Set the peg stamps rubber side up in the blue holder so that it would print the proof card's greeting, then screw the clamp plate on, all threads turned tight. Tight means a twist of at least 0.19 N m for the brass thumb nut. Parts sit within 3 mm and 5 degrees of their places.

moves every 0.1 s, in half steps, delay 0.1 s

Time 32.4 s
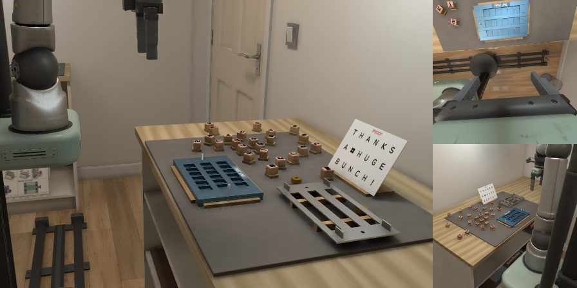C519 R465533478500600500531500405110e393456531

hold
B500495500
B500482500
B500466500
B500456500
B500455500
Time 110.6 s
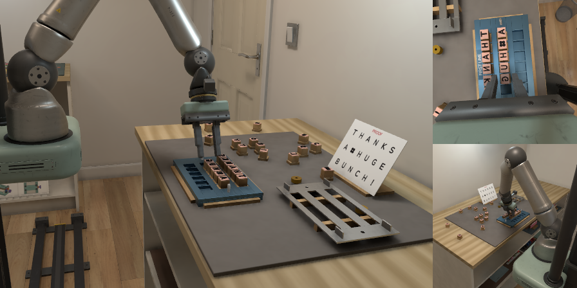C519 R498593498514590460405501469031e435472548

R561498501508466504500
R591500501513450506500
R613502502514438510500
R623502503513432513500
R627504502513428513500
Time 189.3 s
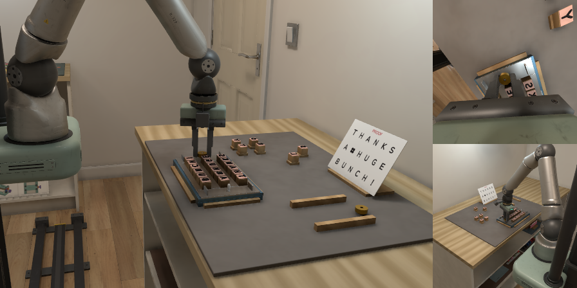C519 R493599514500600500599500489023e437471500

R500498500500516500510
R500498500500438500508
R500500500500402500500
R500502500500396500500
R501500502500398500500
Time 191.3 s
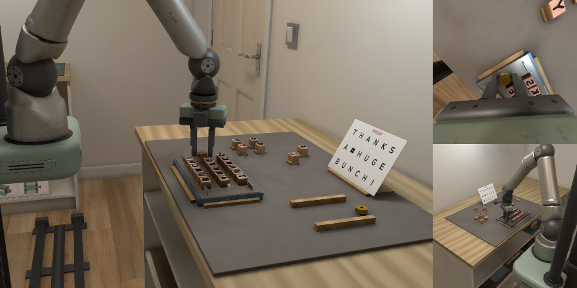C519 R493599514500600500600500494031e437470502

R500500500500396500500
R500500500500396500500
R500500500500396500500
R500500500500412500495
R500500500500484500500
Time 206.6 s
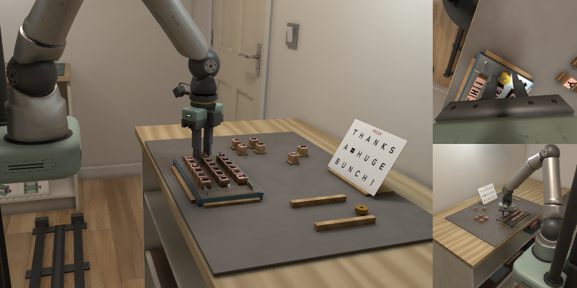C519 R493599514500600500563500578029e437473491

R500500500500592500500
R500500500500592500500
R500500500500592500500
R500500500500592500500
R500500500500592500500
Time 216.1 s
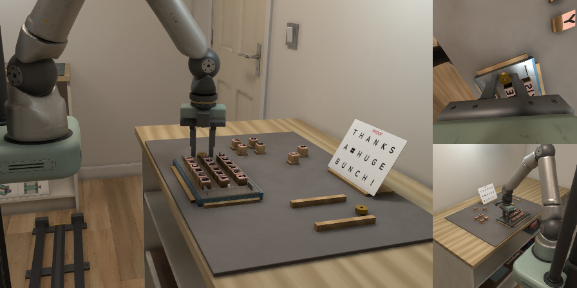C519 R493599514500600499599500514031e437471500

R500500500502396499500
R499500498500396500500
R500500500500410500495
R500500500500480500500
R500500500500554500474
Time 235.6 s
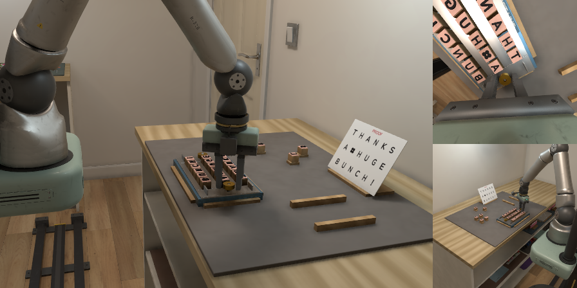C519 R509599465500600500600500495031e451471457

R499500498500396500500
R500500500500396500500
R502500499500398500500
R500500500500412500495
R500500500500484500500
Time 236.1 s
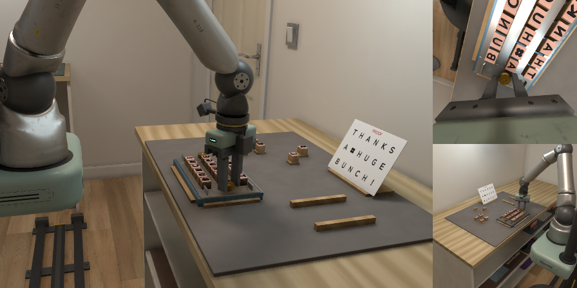C519 R509599465499600500561500579029e450474447

R500500500500562500474
R501500502500598500500
R501500502500604500500
R501500502500604500500
R501500502500604500493
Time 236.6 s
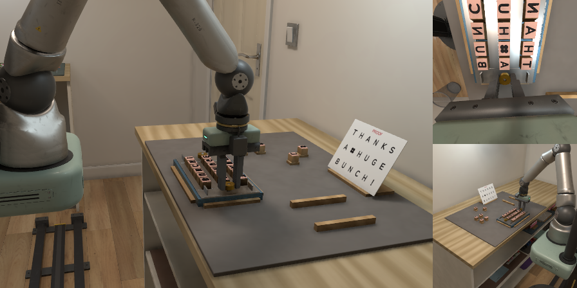C519 R509599465499600500596500528023e451473452

R501500502500604500500
R501500502500588500500
R501500502500516500510
R501500502500438500508
R499500498500402500500
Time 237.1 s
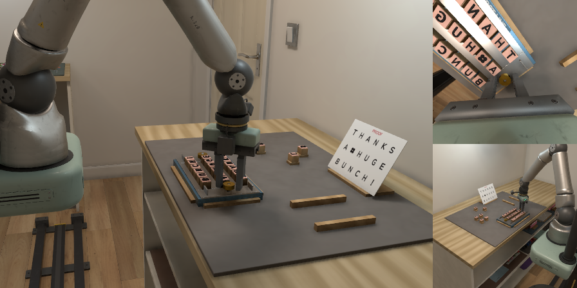C519 R509599465500600500597500476033e451471459

R499500498500396500500
R500500500500396500500e496510457
R500500500500398500500
R500500500502398499500
R500500500500410500495
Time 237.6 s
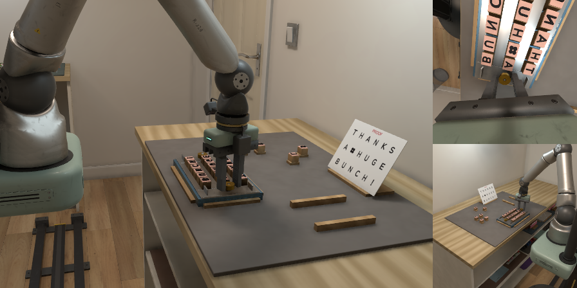C519 R509599465500600500580500560031e450473449

R500500500500480500500
R500500500500554500470
R500500500500586500500
R500500500500592500500
R500500500500592500500
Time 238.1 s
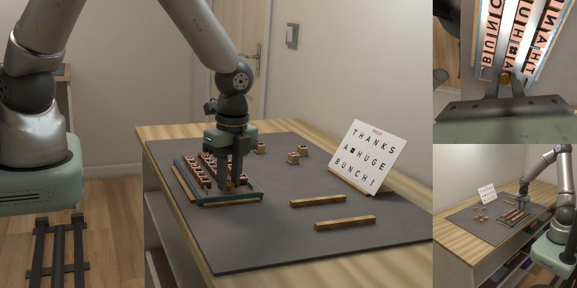C519 R509599465500600500580500560024e450474449

R500500500500592500500
R500500500500592500500
R500500500500586500500
R500500500500552500500
R500500500500518500500
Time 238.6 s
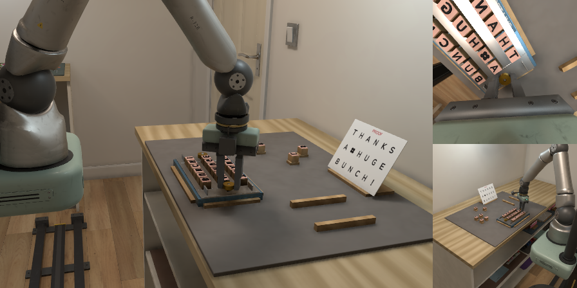C519 R509599465500600501597500474024e451471457

hold
hold
R500500500500460500510
R500500500500422500507
R500500500500410500500
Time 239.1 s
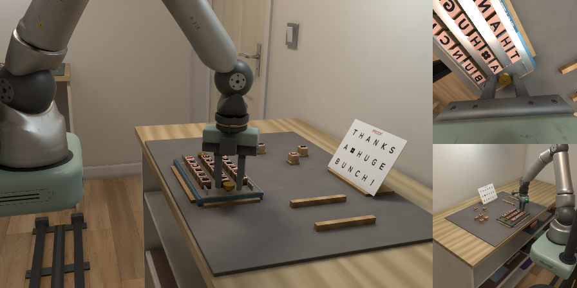C519 R509599465500600501600500491034e451471457

R500500500500408500500
R500500500500408500500
R500500500500408500500
R500500500500408500500
R500500500500422500495
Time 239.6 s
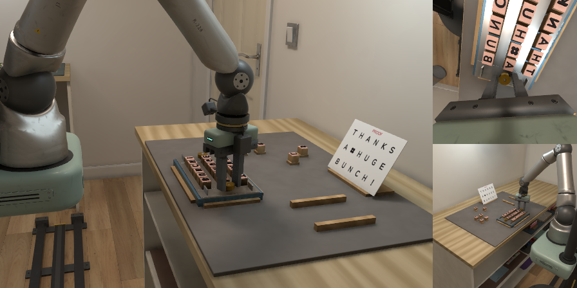C519 R509599465499600500571500570031e450474449

R500500500500492500500
R501500502500564500474
R501500502500598500500
R500500500499604498500
R500500500499604498500
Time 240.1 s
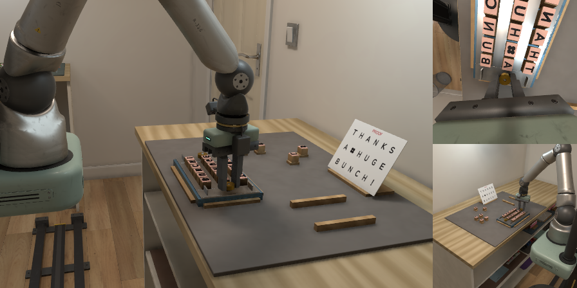C519 R509599465499600500588500547023e451473450

R500500500500604500493
R500500500500604500500
R500500500500588500500
R500500500500516500510
R500500500500438500508
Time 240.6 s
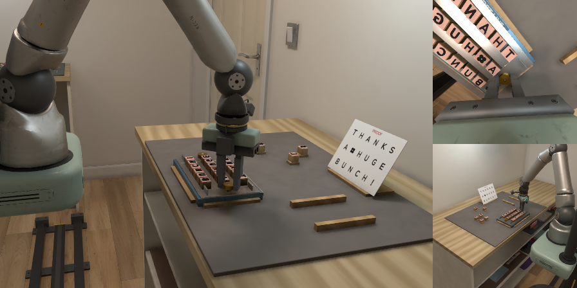C519 R509599465500600500593500464033e451471459

R500500500500402500500
R500500500500396500500
R500500500500396500500e496510457
R500500500500398500500
R502500499500398500500
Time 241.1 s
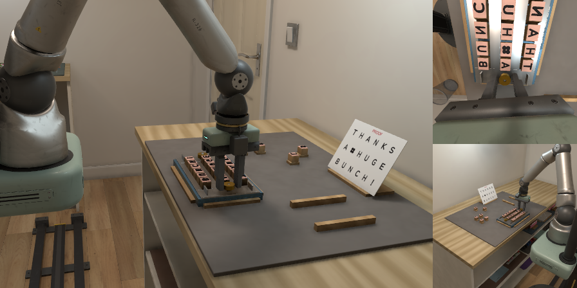C519 R509599465500600500586500552031e451473451

R500500500500410500495
R499500498500484500500
R500500500500562500473
R501500502500598500500
R501500502500604500500
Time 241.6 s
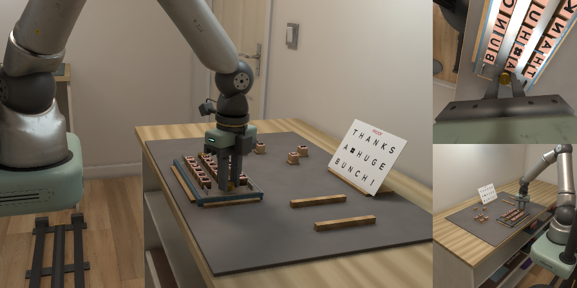C519 R509599465499600500571500570025e450474448

R501500502500604500500
R501500502500604500490
R501500502500604500490
R501500502500588500490
R501500502500516500500
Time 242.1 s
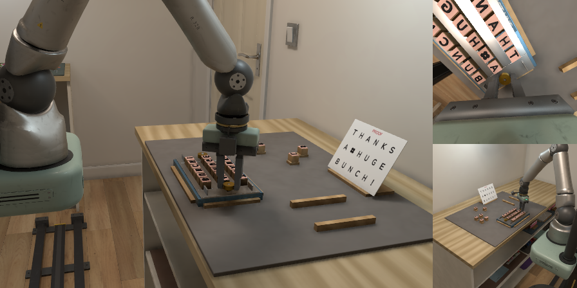C519 R509599465500600500596500471024e451471458

R501500502500438500510
R500500500500402500507
R499500498500396500500
R500500500502396499500
R500500500502396499500
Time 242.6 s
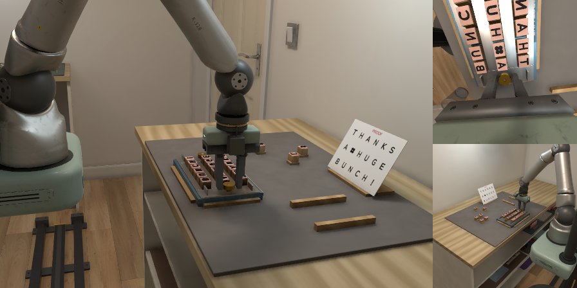C519 R509599465500600500594500533031e451472454

R499500498500396500500
R500500500500412500495
R500500500500484500500
R500500500500562500474
R501500502500598500500
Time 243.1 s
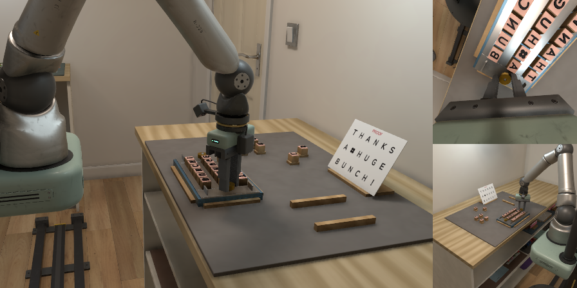C519 R509599465499600500564500577024e450474446

R500500500500604500500
R500500500500604500500
R500500500500604500493
R500500500500604500500
R500500500500590500500
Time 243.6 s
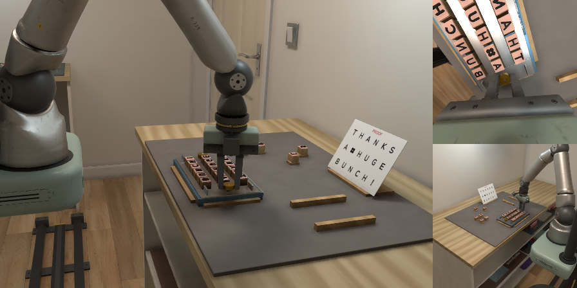C519 R509599465500600501599500489023e451472456

R500500500500520500510
R500500500500446500508
R500500500500414500500e497508465
R500500500500408500500
R500500500500408500500
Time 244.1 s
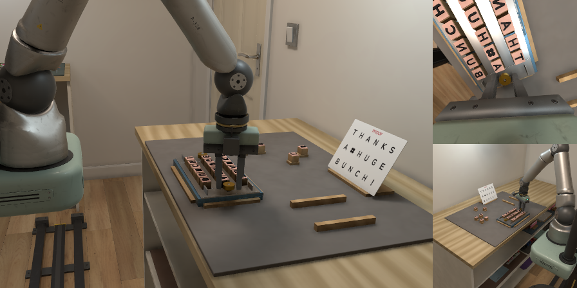C519 R509599465500600501600500508031e451472456

R500500500500408500500
R500500500500408500500
R500500500500416500500
R500500500500448500500
hold
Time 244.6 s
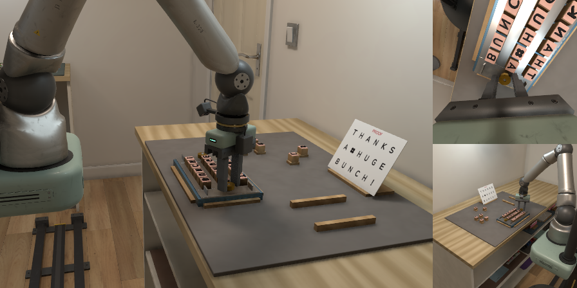C519 R509599465499600500563500578031e450474447

R500500500500498500500
hold
R500500500500506500469
R500500500500538500500
R500500500500574500500
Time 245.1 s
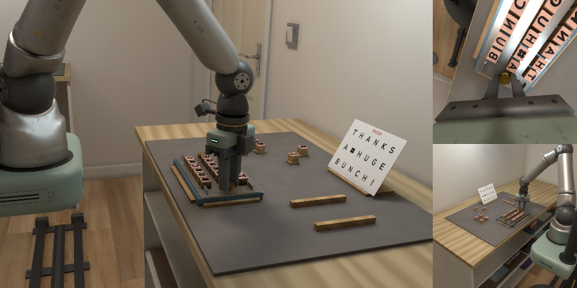C519 R509599465499600500564500576024e450474446

R500500500500590500500
R500500500500592500500
R501500502500592500500
R501500502500592500500
R500500500500590500500
